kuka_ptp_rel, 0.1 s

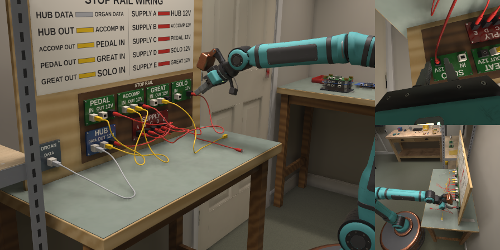R joints 29 -11 111 -3 30 3, 626 -323 1048, 67 -40 -63, 51 86 0, 32. Base. Camera 577 1347 1374, 6 -96 -27, -100 -6 1

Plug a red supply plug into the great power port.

PTP_REL {A1 1.13, A2 -0.38, A3 0.07, A4 6.36, A5 1.69, A6 -8.41}
